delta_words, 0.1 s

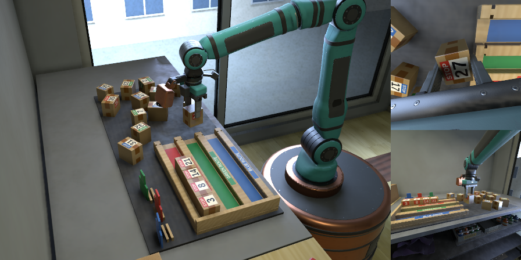R -5 742 1218, 0 100 0, 57 0 -82, 49. Camera 852, 0 56 83, 100 0 0

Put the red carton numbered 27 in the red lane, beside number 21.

R left 16 up 1 near 66 ccw 24 close 3
